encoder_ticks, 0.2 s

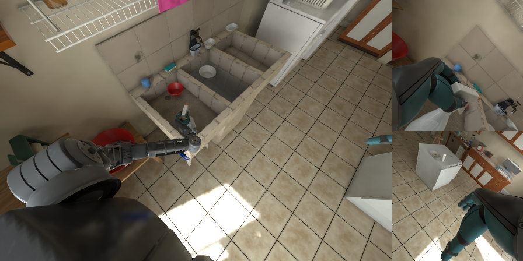R joints 128 31 -116 87 -90 102 -64, 591 -234 1398, 3 5 -100, 34 -94 -4, 96, tips 15 -12 123, 21 106 124, 4 106 125, -13 107 122. L joints -1 27 -35 92 125 100 11, 452 400 987, 82 54 -20, 55 -83 4, 18, tips 14 -28 124, 22 -61 125, 6 -60 126, -10 -43 56. Torso joints 552. Base. Head 45 66. Camera 202 42 1693, 29 29 -91, 71 -70 0
3499,2402,726,3034,1019,3207,1317,96,15,-12,123,21,106,124,4,106,125,-13,107,122,2039,2350,1651,3092,3472,3191,2175,18,14,-28,124,22,-61,125,6,-60,126,-10,-43,56,552,0,0,2048,2564,2799

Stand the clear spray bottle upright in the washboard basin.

3499,2402,727,3034,1020,3207,1318,96,15,-12,123,21,106,124,4,106,125,-13,107,122,2066,2302,1648,2978,3470,3176,2231,3,25,-66,107,20,-40,117,5,-44,118,-10,-43,56,552,0,0,2048,2563,2798
